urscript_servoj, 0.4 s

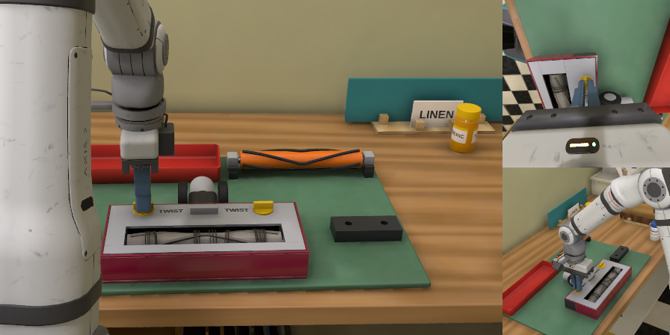R joints -14 13 120 0 47 -100, 472 101 75, 1 0 -100, 92 40 1, 5. Torso joints 418. Base. Camera -309 -279 587, 85 24 -47, 29 -96 3
servoj([-0.2417, 0.2199, 2.0929, -0.0012, 0.8224, -1.7381])
rq_move(243)
set_torso([0.418])
set_base([0.000, 0.000, 0.0000])

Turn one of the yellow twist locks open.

servoj([-0.2417, 0.2189, 2.0956, 0.0012, 0.8195, -1.7772])
rq_move(176)
set_base([0.000, 0.000, 0.0001])
